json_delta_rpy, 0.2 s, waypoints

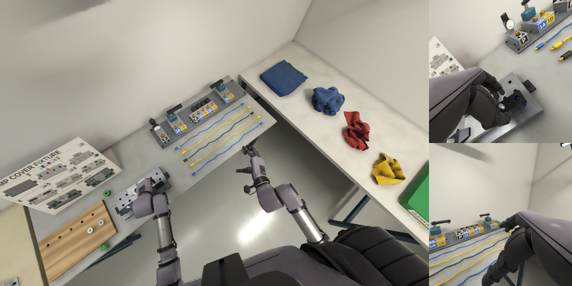R 342 -197 1090, 57 32 -75, 75 -57 33, 96, tips 15 -12 123, 26 105 124, 5 106 125, -16 106 122, -40 102 103. L 371 284 930, -2 -3 -100, -95 -33 2, 39, tips 15 -20 124, 23 -74 126, 5 -74 126, -11 -40 66, -27 -38 59. Base. Camera 213 -17 1765, 35 -11 -93, -30 -95 0

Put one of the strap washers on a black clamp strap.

{"right": {"position": {"x": 0.1, "y": 0.1, "z": 0.0}}, "left": {"position": {"x": -5.3, "y": 20.3, "z": 27.7}, "rotation": {"roll": 0.0, "pitch": 0.0, "yaw": 2.0}, "thumb": {"thumb_x": 0.0, "thumb_y": -0.1, "thumb_z": 0.0}, "index": {"index_x": 0.3, "index_y": 0.0, "index_z": 0.0}, "middle": {"middle_x": 0.0, "middle_y": -0.1, "middle_z": 0.0}, "ring": {"ring_x": -0.2, "ring_y": 0.4, "ring_z": -0.7}, "little": {"little_x": -0.2, "little_y": 0.1, "little_z": 0.1}}}
